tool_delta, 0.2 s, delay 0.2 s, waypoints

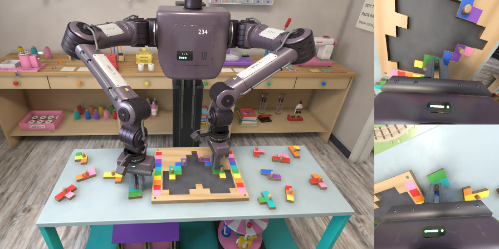R -146 624 599, 0 100 0, -98 0 18, 11. L 124 616 707, 0 100 1, -24 0 97, 11. Base. Camera 651, 2 53 85, 100 -3 0

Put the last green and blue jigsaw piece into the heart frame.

R488485460500500500490 L500500500500500500506 B500499500
